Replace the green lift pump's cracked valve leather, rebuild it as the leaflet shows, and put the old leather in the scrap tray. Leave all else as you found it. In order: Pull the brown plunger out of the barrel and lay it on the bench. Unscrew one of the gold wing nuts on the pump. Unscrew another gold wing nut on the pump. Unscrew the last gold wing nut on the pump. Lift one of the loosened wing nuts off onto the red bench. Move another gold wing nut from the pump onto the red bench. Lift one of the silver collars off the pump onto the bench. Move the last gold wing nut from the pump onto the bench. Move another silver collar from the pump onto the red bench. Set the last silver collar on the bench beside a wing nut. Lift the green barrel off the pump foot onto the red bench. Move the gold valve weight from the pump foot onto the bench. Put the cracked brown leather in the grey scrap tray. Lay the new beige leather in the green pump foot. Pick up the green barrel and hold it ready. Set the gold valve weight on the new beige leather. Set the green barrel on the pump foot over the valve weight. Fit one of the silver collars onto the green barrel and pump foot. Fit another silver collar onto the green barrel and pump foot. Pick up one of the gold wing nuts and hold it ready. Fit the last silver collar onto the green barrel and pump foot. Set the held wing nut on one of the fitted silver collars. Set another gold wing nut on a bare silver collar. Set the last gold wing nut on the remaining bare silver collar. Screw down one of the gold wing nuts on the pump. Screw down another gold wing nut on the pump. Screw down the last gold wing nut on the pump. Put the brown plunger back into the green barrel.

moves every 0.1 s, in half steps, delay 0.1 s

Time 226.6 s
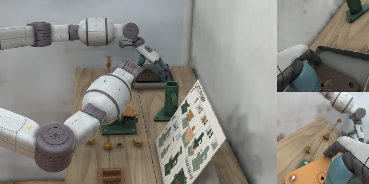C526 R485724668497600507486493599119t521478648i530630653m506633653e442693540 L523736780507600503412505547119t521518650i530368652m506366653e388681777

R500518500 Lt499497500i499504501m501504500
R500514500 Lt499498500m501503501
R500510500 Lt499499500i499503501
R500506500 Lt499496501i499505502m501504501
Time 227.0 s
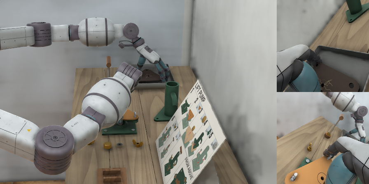C526 R485728668497600507486493599119t521478648i530630653m506633653e442694540 L523736780507600503412505547119t521518649i530368652m506366653e388681777

Lt499492502i498507502m501506501
hold
Lt499495501i498506502m501505501
Lt499497500m502504500
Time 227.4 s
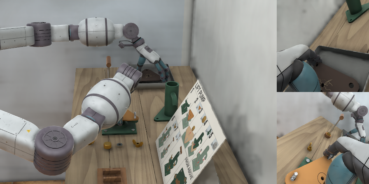C526 R485728668497600507486493599119t521478648i530630653m506633653e442695540 L523736780507600503412505547119t521517650i530367652m506366653e388681777

R500502500499500502500t500501500i500501500m500499500 Lt500499500i499503501m501502500
Rt501500500m500499500 L500498500t500500501i500501500m500501500
R500500500t500499500m500501500 Lt500500501i500499499m500499500
Rt500499500m500501500 L500498500t500499500
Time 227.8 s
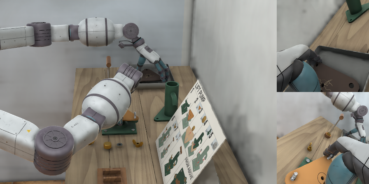C526 R485728668496600507486493599119t522478647i530631653m506633653e442695541 L523736780507600503412505547119t521519649i530367652m506366653e388681777

Rt500499499i500501500m500502499 Lt500499499i500499499m500499499
Rt500499498i500502499 Lt500501499i500499499m500499499
R500496500t499496496i500505497m500505496 L500494500t500505496i500495496m500494496
R500488500t502493495i500512493m500509494e502488496 L500486500t500509494i500490494m500490493e502486501
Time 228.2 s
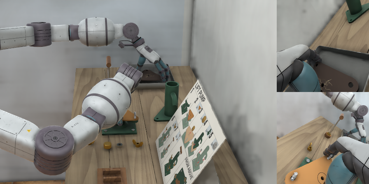C526 R485728668496600506486493599119t522476646i530631653m506635652e442694541 L523735780507600503412504547119t521519649i530365650m505364652e388681777

R500474500t500493496i500516491m500509494e504482497 L500474500t502508495m500492494
R501460498t500497498i500514492e505478498 L501458498t499505497i500495497
R498452499t499501500i500509494e507478499 L501450489t500502499
R500450500t499502501i500503495e507472499 L506444474499496502500
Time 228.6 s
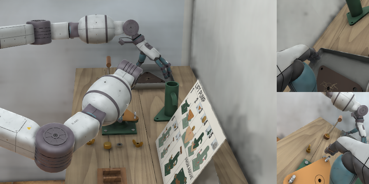C526 R485722667496600506486493599119t522469642i530641649m506645646e443690540 L523729780507600503412505547119t522528643i530356644m505355645e388677778

R500456500i500503496e505478503 L511452452499494502500
R502468501e504484502 L518458428499492502500
R500484500 L519466411499490502500
L522468402499488502500
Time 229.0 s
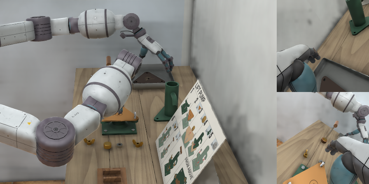C526 R485714668496600506486493599119t521471643i530644645m506645646e444686541 L525719768505600503409504542119t522528643i530356644m505355645e390674777

L522470397499488502500
L521472394499488502500e524486483
L523470395497488501500e530480479
L524468398498488499500e534480477
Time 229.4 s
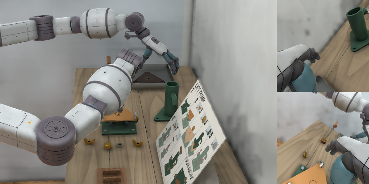C526 R485713667496600506486493599119t521471643i530645644m506645646e444686541 L530713747504600503406502534119t522528643i530356644m505355645e395671774

L523470395499488502500e537482471
L520472396499488502500
L523470395499488502500
L522472397499488502500
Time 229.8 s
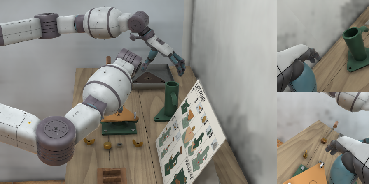C526 R485713667496600506486493599119t521471643i530645644m506645646e444686541 L535707725502600502403502525119t522528643i530356644m505355645e404668767

L522470397499486502500e547484454
L522470397500486500500e545478453
L520472401500488500500e547480450
L520474410500490500500e542482452
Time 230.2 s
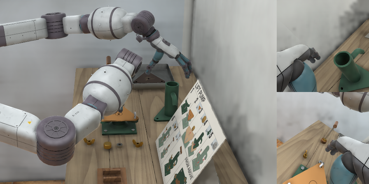C526 R485713668496600506486493599119t521471643i530645644m506645646e444686541 L539701704501600501401501515119t522528643i530356644m505355645e414664757

L516478428499492502500e531484460
L510486449497494501500
L505492471
L503498490
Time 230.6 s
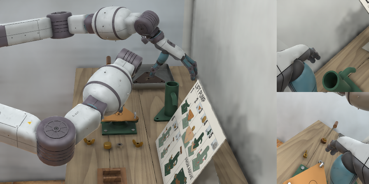C526 R485713667496600506486493599119t521471643i530645644m506645646e444686541 L542697690500600500400500510119t522528643i530356644m505355645e419661750

hold
hold
L500500500
Rt500501500i499499500m500498500
Rt500503503i497496503m500479503
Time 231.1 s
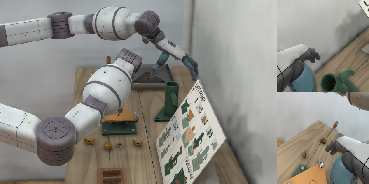C526 R485713667496600506486493599119t521472643i529644645m506643646e444686541 L542697689500600500400500510119t522528643i530356644m505355645e419662750

Rt503507506i494491506m500437490
Rt501512507i494485508m502419463
Rt500512506i495488505m503437448
Ri497493503
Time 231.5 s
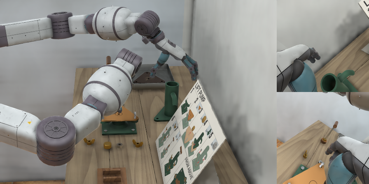C526 R485713667496600506486493599094t522482650i523631652m507562613e444686541 L542697689500600500400500510119t522528643i530356644m505355645e419662750

Rm501493485
Rm500498493
Rm500499496
Li500500501
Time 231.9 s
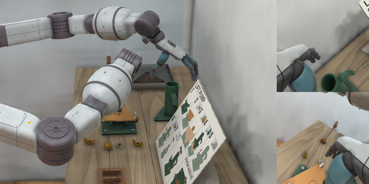C526 R485713667496600506486493599086t522486652i521629653m508555594e444686541 L542697689500600500400500510119t522528643i530356644m505355645e419662750

Lt500497503i501504504m501503502
Lt500492506i502508507m502507505
Lt502488507i503512507m503512507
Lt501488506i502511506m503512507
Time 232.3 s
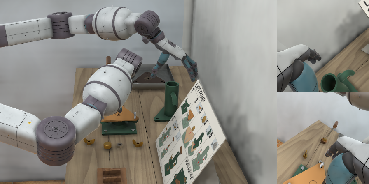C526 R485713667496600506486493599085t522486652i521629653m508554593e444686541 L542697689500600500400500510119t522522648i532362650m507361650e419662750

Lt500492504
Lt499496502
hold
hold
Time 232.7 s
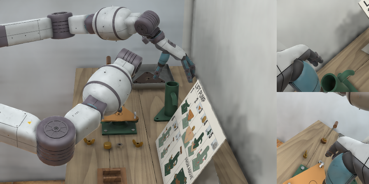C526 R485713667496600506486493599085t522486652i521629653m508554593e444686541 L542697689500600500400500510119t522514652i533370653m509370654e419662750

R499502493t500508501i500497501 L501504498500498500500t500497501i501507501m500504500
R497506483500504500500t500512502i500493502 L499510497500496500500t500494501i501510501m500508500
R496514467500506500500t500514501i500490502 L498520495501494498500t500490501i500512500m500511500
R495518455499508497500t500512500i500489501 L497526492501494498500t499489500i500510500m500511500
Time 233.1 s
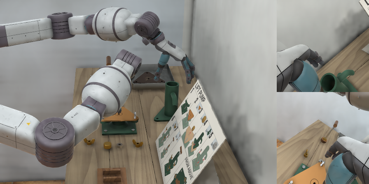C526 R484715663496600506489493599068t522500654i522620655m508554593e443687537 L542700689501600500400501507104t522506653i534382654m509379654e419662750

R495522446498510499500t500510500i500490500 L497530492502496501500t499489500i500510500m500511500
R493524443498512499500t500510500i500490500 L498530495502496501500t499490500i500506500m500511500
R494526439498512499500t500509498i500490500e471506437 L501530498t500494500i500505500m500505500
R493526438498512499500t501510491i500490495e469504436 L500526500t500498500i500501500m500500501
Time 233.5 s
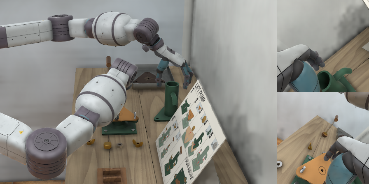C526 R483720652498600506497494600051t522511653i522609655m508554593e438689525 L542705688500600501400500504085t521495653i534390654m509390654e419665749

R493526438500512500500t502511483i501490491e469506440 L499518502t500495500i500504500m500502500
R492526440500512500500t502510482i502491486 L500512500t500498500i500501500m500502500
R492524440498512499500t501505489i503492484 Lt500496500i500502500
R492524440498512499500t500505495i502492489 Lt501500500i500499500m500501500
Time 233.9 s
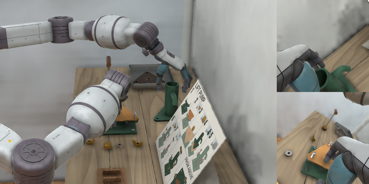C526 R482725640499600505506495600031t524523635i524594640m508554593e431691513 L542708688500600501400500504080t521492653i534392654m509391654e419667749

R493526438498512499500t500504499i501496495
R494526441497512501500t500500499i499501501 Lt500501500
R494524445497510501500t500501499i500499499m500500499e467498454
R494520453498510499500t500497500i500498500m501500500e469494458
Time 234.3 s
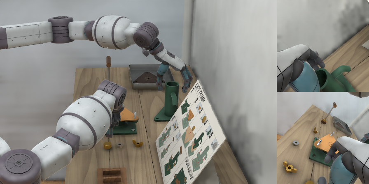C526 R480730627500600504514496599027t524526633i524592636m508554593e423692502 L542708688500600501400500504080t522492653i534392654m509391654e419667749

R496514462498508499500t500502500
R496510476t500503500i500498500m500500499
R501506489500502500500t501507499i501495498m500500496
Rt500499500i500499500m499500500
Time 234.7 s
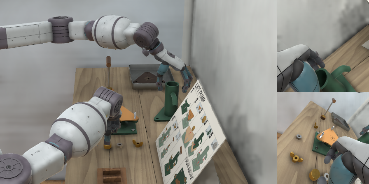C526 R480732622501600504518496598022t524529633i525588635m509554591e419692497 L542708688500600501400500504080t522492653i534392654m509391654e419667749

Rt500499500i500501500
hold
R498500499m500500501 L498500499t500498500i500502500m500502500
R496504500 L498500499497502501500t500494500i500506500m500505500
